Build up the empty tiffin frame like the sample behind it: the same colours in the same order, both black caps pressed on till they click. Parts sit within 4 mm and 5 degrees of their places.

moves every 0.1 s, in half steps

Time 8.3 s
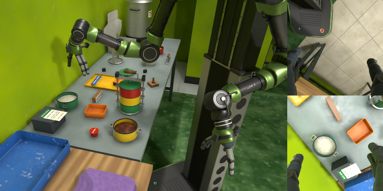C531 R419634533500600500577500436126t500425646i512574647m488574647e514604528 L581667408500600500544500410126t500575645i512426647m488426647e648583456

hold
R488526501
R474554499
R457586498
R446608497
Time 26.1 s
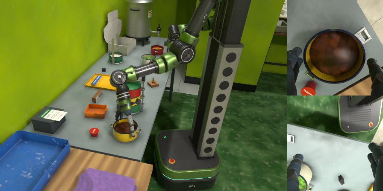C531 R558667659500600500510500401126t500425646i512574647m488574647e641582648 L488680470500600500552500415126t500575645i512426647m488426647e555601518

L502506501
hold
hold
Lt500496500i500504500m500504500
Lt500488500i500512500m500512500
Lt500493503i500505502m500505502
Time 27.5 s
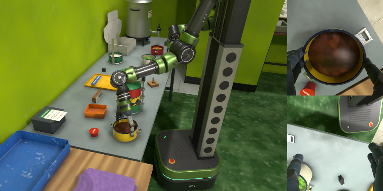C531 R558667659500600500510500401126t500425646i512574647m488574647e641582648 L488680470500600500552500415112t500564647i512435647m488435647e555601518

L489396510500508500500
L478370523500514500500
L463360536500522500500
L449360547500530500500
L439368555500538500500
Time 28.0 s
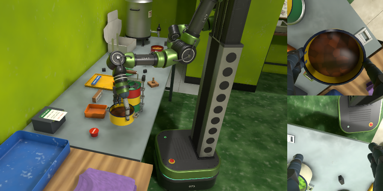C531 R558666659500600500510500401126t500425646i512574647m488574647e641582648 L483656474500600500543500410112t500564647i512435647m488435647e556601521

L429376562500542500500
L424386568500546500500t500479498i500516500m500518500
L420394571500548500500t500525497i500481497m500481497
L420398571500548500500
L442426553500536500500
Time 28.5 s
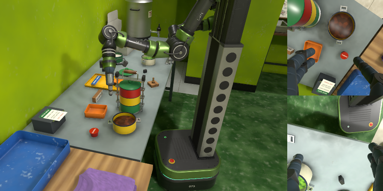C531 R558667659500600500510500401126t500425646i512574647m488574647e641582648 L467633488500600500512500401091t500554648i512446648m488446648e547598524

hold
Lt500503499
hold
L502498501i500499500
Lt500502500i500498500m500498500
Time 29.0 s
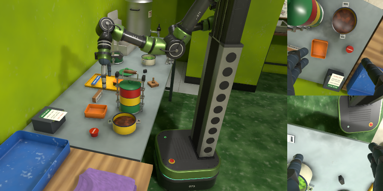C531 R558667659500600500510500401126t500425646i512574647m488574647e641582648 L463628491500600500503500400108t500563646i512439647m488438646e544597525

L509510500500494500500t500510500i500489500m500490500
L520526496500484500500t500511500i500488500m500488500
L535550492500470500500t500509500
L547572489500458500500m500497500
L557592487500446500500t500501500
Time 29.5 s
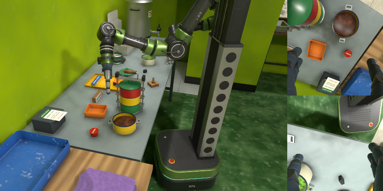C531 R558667659500600500510500401126t500425646i512574647m488574647e641582648 L466633491500600500513500401126t500575646i512426646m488426646e547598525

L564604486500440500500
L569612484500436500500
L571614485500434500500
L569608486500436500500
L561598487500442500500
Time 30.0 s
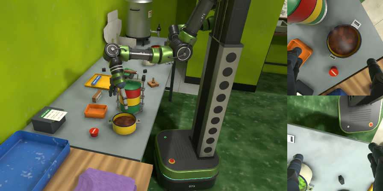C531 R558667659500600500510500401126t500425646i512574647m488574647e641582648 L480657487500600500557500418126t500575646i512426647m488426646e553601524

L552580489500452500500
L540562490500464500500
L525538494500476500500
L514520498
hold
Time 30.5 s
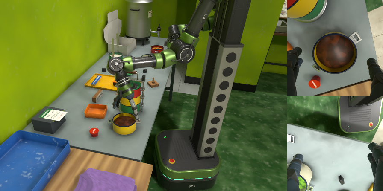C531 R558666659500600500510500401126t500425646i512574647m488574647e641582648 L487669485500600500575500434126t500575646i512426647m488426646e556602523

hold
hold
L493522490
L487546481499500502500
L487562481
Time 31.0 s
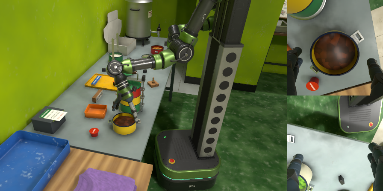C531 R558667659500600500510500401126t500425646i512574647m488574647e641582648 L487672484500600500576500435126t500575646i512426647m488426646e554601522

L494560489
L498542495
hold
hold
hold
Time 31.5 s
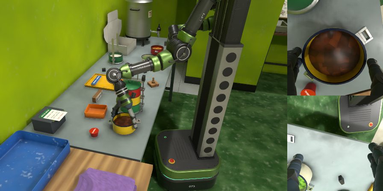C531 R558667659500600500510500401126t500425646i512574647m488574647e641582648 L486681483500600500576500435126t500575646i512426647m488426646e551599520

hold
Lt500496500i500504500m500505500
Lt500488500i500512500m500512500
Lt500493502i500505502m500505502
Lt500499500i500501500m500501500
Lt500494501i500506501m500507501
Lt500480503i500517502m500517502
Lt500467503i500525503m500526503
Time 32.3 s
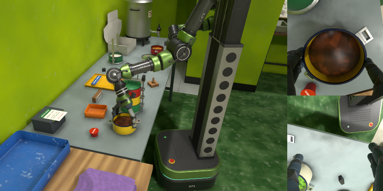C531 R558667659500600500510500401126t500425646i512574647m488574647e641582648 L486681483499600500576500435115t500567646i512434647m488435647e551599520

Lt500468503i500525503m500526503
L502494501t500468501i500526502m500527502
L502470501
L499438502500502500500t500469502
L491402505500508500500t500470502
L483376512500518500500t500472503i500525503m500526503
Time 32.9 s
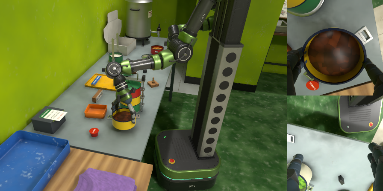C531 R558666659500600500510500401126t500425646i512574647m488574647e641582648 L485671483500600500574500433112t500564646i512435647m488435647e553600521

L469364519500530500500t500474503i500524503m500525503
L456362528500540500500m500524503
L445372532500548500500t500474503i500523503
L440382534500552500500m500523503
L438394537500556500500
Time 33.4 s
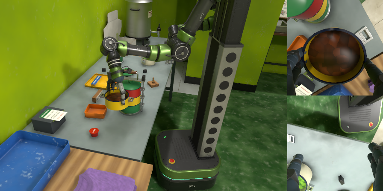C531 R558667659500600500510500401126t500425646i512574647m488574647e641582648 L476648488499600500555501416112t500564646i512435647m488435647e550600523

L438402537500556500500
L438408537500556500500
L437412537500556500500
L437414535500556500500
L437414537500558500500
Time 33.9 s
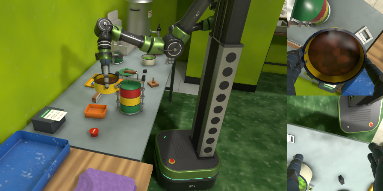C531 R558667659500600500510500401126t500425646i512574647m488574647e641582648 L462628496500600500514500401112t500564646i512435647m488435647e543596526

L439414536499556502500
L439418536499554502500
L451430530499546502500
L460444523500536500500
L478464514500522500500
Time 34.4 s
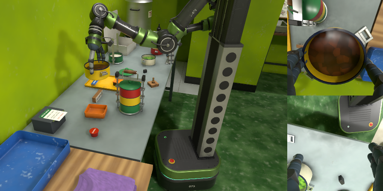C531 R558667659500600500510500401126t500425646i512574647m488574647e641582648 L451614502500600500481500402112t500564646i512435647m488435647e535591527

L489480508502512501500
L499490502
hold
hold
hold
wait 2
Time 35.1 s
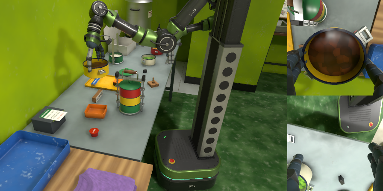C531 R558667659500600500510500401126t500425646i512574647m488574647e641582648 L450613502500600501477501403112t500564646i512435647m488435647e534590527

B500495494
B500486485
B500476473
B499466463
B498457453
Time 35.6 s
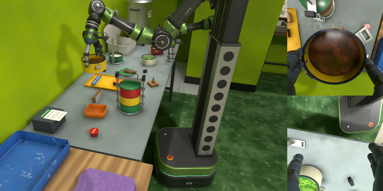C531 R561666667500600501505501400126t500425646i512574647m488574647e644582653 L445613517500600502472501404112t500564646i512435647m488435647e528590542

B498450445
B498445437
B497440432
B496437429
B496435427
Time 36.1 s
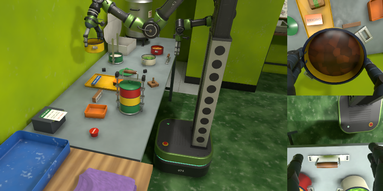C531 R582666708500600500480500402126t500425646i512574647m488574647e658582673 L432613592500600501449501414112t500564646i512435647m488435647e519590590

L505494503 B496435427
B496436429
B496440432
B497445437
B498451444
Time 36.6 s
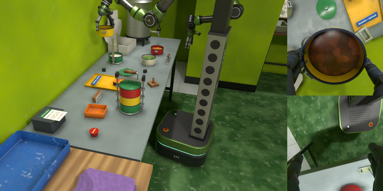C531 R614667743500600500455500411126t500425646i512574647m488574647e678582688 L439613669500600500429500430112t500564646i512435647m488435647e523590645

B499458453
B499467462
B499476473
B500486484
hold
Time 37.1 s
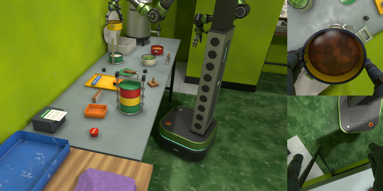C531 R632667756500600500445500417126t500425646i512574647m488574647e690582695 L450613705500600500421500439112t500564646i512435647m488435647e530590670

hold
hold
hold
hold
hold
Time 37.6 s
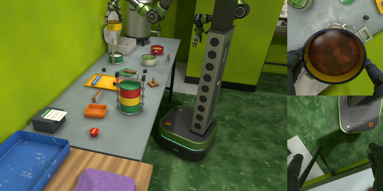C531 R632666755500600500444500417126t500425646i512574647m488574647e689582694 L449613704500600501420501440112t500564646i512435647m488435647e529590670

L508518497
L510546487502502501500
L509570480
L509580480
L508576488
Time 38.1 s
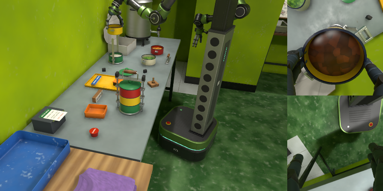C531 R632667756500600500444500417126t500425646i512574647m488574647e689582694 L450622703500600502420501440112t500564646i512435647m488435647e533594668

L507568494
L505546498
hold
hold
hold
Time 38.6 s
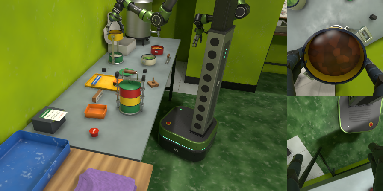C531 R632667756500600500444500417126t500425646i512574647m488574647e689582694 L451632702500600502420501440112t500564646i512435647m488435647e536595666

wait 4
L501494498
hold
hold
L500498496
L498500495
L498510495
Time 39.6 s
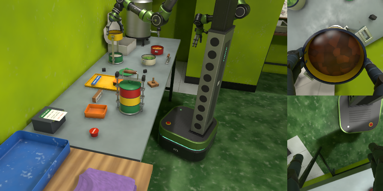C531 R632667756500600500444500417126t500425646i512574647m488574647e689582694 L451632702500600502420501440112t500564646i512435647m488435647e535595665

L500518496
L501530498
L503544499
L503568499
L503592499501500503500
